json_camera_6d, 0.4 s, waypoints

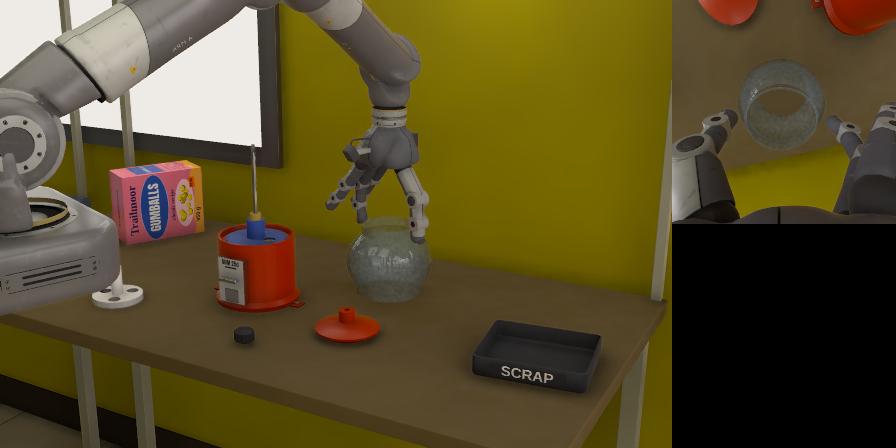R 92 -6 1603, 0 95 30, -63 -23 74, 123, tips 0 -76 176, 30 122 159, 0 70 178, -30 121 161. Camera 591, -1 -96 -29
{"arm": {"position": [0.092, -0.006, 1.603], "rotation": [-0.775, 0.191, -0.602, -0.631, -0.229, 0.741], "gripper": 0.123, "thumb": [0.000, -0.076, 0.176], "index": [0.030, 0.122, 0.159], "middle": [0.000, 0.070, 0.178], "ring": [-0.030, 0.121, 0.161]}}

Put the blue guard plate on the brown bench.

{"arm": {"position": [0.081, -0.058, 1.586], "rotation": [-0.783, 0.203, -0.588, -0.622, -0.236, 0.746], "gripper": 0.090, "thumb": [0.000, -0.062, 0.176], "index": [0.030, 0.125, 0.157], "middle": [0.000, 0.049, 0.178], "ring": [-0.030, 0.125, 0.157]}}
